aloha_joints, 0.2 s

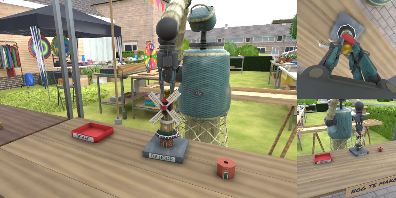R joints 157 -13 6 96 11 -61 166, 732 -55 285, 0 0 -100, -33 94 0, 25. Torso joints 461. Camera 1470 169 437, -89 -37 -25, -38 92 -2
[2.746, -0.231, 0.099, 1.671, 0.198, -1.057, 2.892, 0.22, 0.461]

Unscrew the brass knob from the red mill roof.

[2.736, -0.156, 0.171, 1.670, 0.084, -1.047, 2.644, 0.13, 0.460]
